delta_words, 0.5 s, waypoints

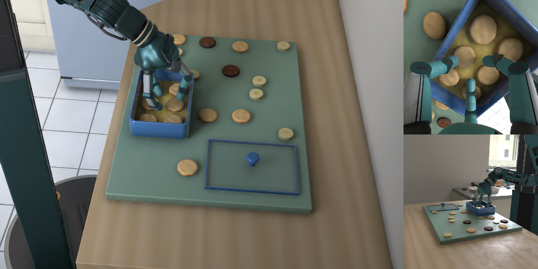R -48 866 958, 19 97 -13, -98 18 -6, 46, tips 0 -32 153, 27 16 153, -27 16 153. Base. Camera 1829, 3 72 70, 100 -4 0

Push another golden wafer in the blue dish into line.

R right 2 up 5 near 2i500500500m500500500 B500500500
